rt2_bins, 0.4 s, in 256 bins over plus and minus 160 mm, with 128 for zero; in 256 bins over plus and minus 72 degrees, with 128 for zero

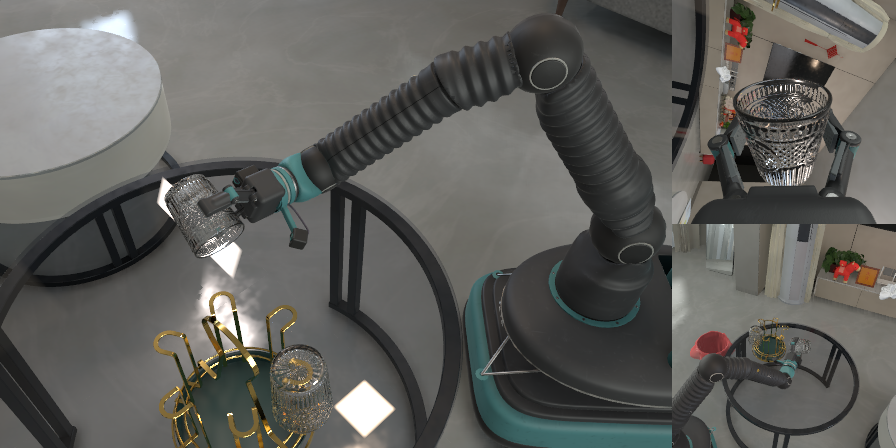R 772 151 208, 70 69 15, -36 17 92, 79. Camera 562 736 855, 1 -68 -74, -100 -3 1

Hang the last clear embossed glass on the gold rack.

0 112 166 143 89 92 170 93
